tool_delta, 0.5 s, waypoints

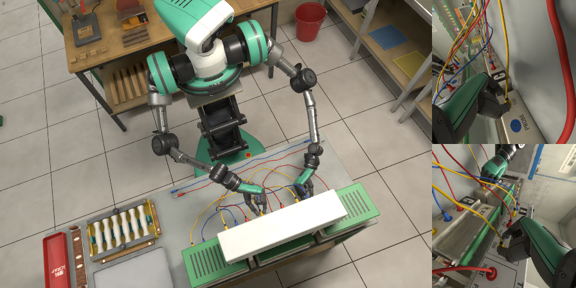R 30 1131 280, 26 49 -83, 95 4 32, 4, tips 15 34 124, 17 61 126, 6 45 62, -10 43 56, -22 42 51. L 248 1320 377, 29 45 -84, 95 -4 31, 3, tips 14 -34 124, 15 -60 126, 7 -45 62, -10 -43 56, -22 -42 51. Base. Camera 1370, -11 88 45, 99 12 0

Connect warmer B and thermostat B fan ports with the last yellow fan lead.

R505500492502488497503t500497500i499502499m500499508r500497507l501497507 L506500491495494502504t501503501i500497500m500501509r500500507l500502506 B500500500
